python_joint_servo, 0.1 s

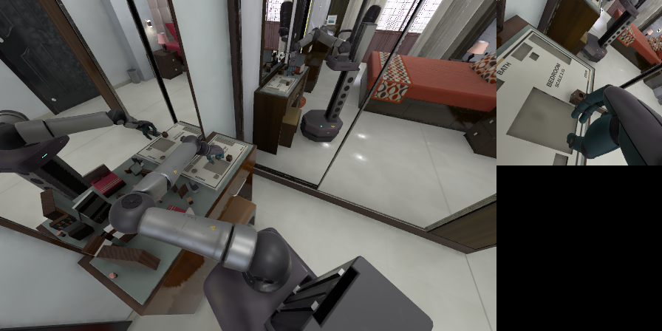R joints -39 76 -77 88 52 46 39, 613 -135 111, 0 -1 -100, 29 -96 1, 23, tips 15 28 124, 24 66 126, 6 66 125, -10 40 66, -21 39 60. Torso joints 669. Base. Head -38 48. Camera 5 106 775, 53 -41 -75, -61 -79 0
arm.servo_j([-0.684, 1.334, -1.348, 1.531, 0.915, 0.805, 0.677])
arm.gripper.move(0.023)
arm.move_thumb(0.015, 0.028, 0.124)
arm.move_index(0.024, 0.066, 0.126)
arm.move_middle(0.006, 0.066, 0.125)
arm.move_ring(-0.010, 0.040, 0.066)
arm.move_little(-0.021, 0.039, 0.060)
torso.move(0.669)
base.move(0.000, 0.000, 0.000)
head.move(-0.657, 0.843)

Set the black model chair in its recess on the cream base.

arm.servo_j([-0.836, 1.368, -1.420, 1.550, 0.871, 0.955, 0.865])
arm.move_thumb(0.015, 0.028, 0.125)
arm.move_little(-0.021, 0.039, 0.059)
head.move(-0.655, 0.843)
